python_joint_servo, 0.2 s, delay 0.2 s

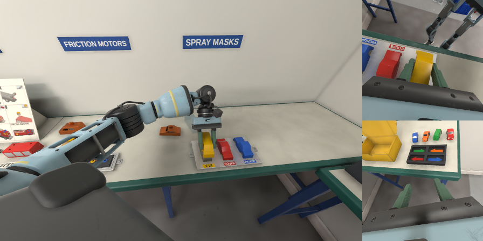R joints -7 14 92 135 -115 87 -8, 150 -633 106, 62 -42 -67, -57 -82 -1, 58. L joints 104 22 -70 66 -71 104 -98, 529 103 74, -50 -36 -78, -59 81 0, 42. Torso joints 364. Base. Head 30 40. Camera 203 42 475, 67 38 -64, 49 -87 0
right.servo_j([-0.114, 0.238, 1.608, 2.354, -2.006, 1.517, -0.145])
right.gripper.move(0.058)
left.servo_j([1.811, 0.390, -1.218, 1.150, -1.246, 1.808, -1.703])
left.gripper.move(0.042)
torso.move(0.364)
base.move(0.000, 0.000, 0.000)
head.move(0.517, 0.700)

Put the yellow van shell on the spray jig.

left.servo_j([1.772, 0.378, -1.239, 1.110, -1.288, 1.780, -1.765])
left.gripper.move(0.036)
head.move(0.515, 0.699)
